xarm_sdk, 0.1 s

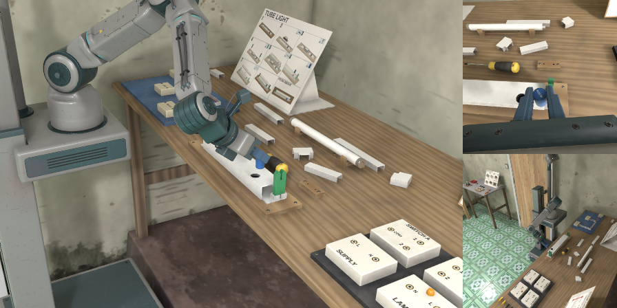R 344 -519 980, 76 9 -64, 12 -99 1, 19. Base. Camera -259 -1450 1528, 44 78 -44, 87 -49 1
arm.set_servo_cartesian([344.1, -518.6, 979.6, 179.5, -50.1, 7.0])
arm.set_gripper_position(148)
base.move(0.0, 0.0, 0.0)

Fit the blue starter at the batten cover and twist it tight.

arm.set_servo_cartesian([357.7, -478.4, 962.4, 179.5, -50.1, 8.5])
arm.set_gripper_position(0)
